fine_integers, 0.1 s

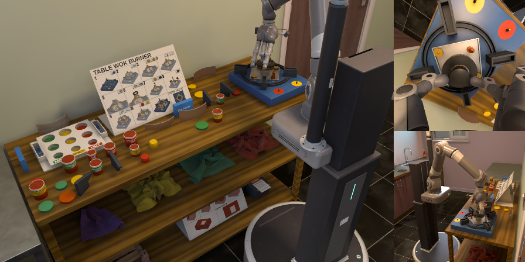R 578 -154 146, -1 1 -100, -55 84 1, 44, tips 0 -35 158, 30 123 159, 0 33 160, -30 123 158. Base. Camera -755 1002 1010, 70 -39 -60, -51 -86 -4
57807,-15367,14649,8975,-30021,-121,4407,0,-3466,15755,3034,12258,15895,0,3271,15972,-3034,12336,15785,0,0,0

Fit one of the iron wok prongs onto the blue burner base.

57806,-15371,14650,8975,-30021,-118,4465,0,-3469,15775,3034,12591,15553,0,3283,15962,-3034,12455,15668,3,0,2
